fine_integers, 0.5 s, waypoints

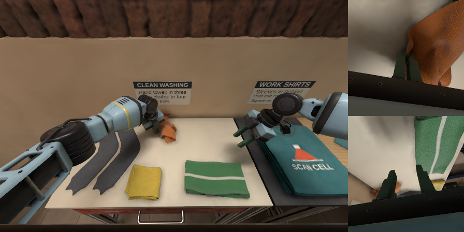R 465 -268 961, 1 43 -90, -100 -1 -1, 40. L 616 98 835, 8 -10 -99, 54 -83 12, 5. Base. Head 0 44. Camera 138 0 1411, 72 0 -69, 0 -100 0
46535,-26849,96111,-19811,19623,4378,4027,61589,9781,83452,29018,8615,722,463,0,0,0,-6,7665

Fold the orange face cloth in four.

48604,-22885,96079,-18602,18273,6188,5926,59670,10576,91633,29957,8230,387,321,-2,15,2,-8,7667
